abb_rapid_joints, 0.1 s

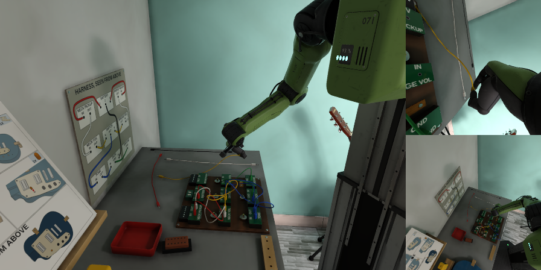R joints -32 39 102 -106 84, 106 -474 895, -62 -3 -79, 5 -100 0, 0, tips 17 35 106, 19 54 109, 6 45 62, -10 43 56. Torso joints 884. Base. Camera 614 413 1412, -32 -87 -38, -94 35 -2
MoveAbsJ [-31.8,38.9,102.2,-105.8,84.3], vmax, fine, tool0;
g_MoveTo 0.0;
Set_thumb [16.6,35.0,105.9];
Set_index [18.7,53.9,108.8];
Set_middle [6.5,44.9,62.5];
Set_ring [-10.0,43.0,55.5];
Set_torso [884.0];
Set_base [0.0,0.0,0.0];

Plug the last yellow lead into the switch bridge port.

MoveAbsJ [-36.2,40.7,107.7,-101.2,81.8], vmax, fine, tool0;
Set_thumb [18.2,44.1,100.9];
Set_index [20.9,43.0,101.8];
Set_ring [-10.0,43.0,55.1];
